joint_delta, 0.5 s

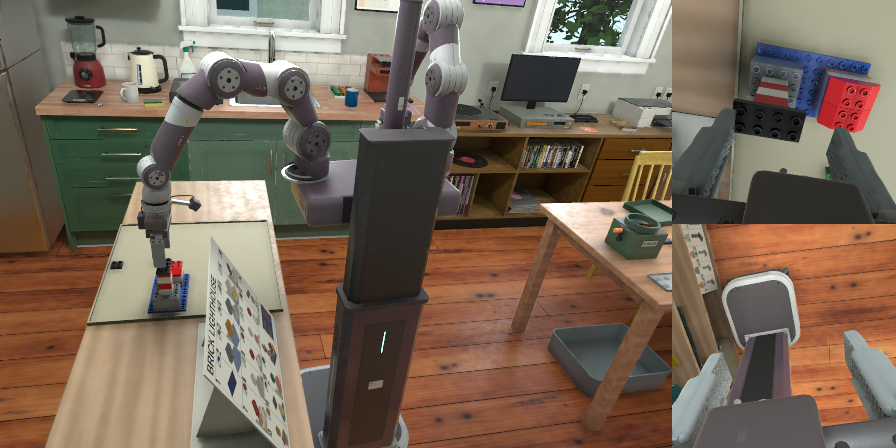R joints -4 -2 15 133 0 33 4, 302 -171 304, 0 0 -100, 0 -100 0, 94. L joints 104 24 44 80 0 31 -20, -37 578 163, 0 1 -100, 99 -10 0, 77. Torso joints 866. Base. Camera -1125 496 866, 82 -28 -50, -28 -96 8

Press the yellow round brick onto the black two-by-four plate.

L342513497495504496645470 B500500500
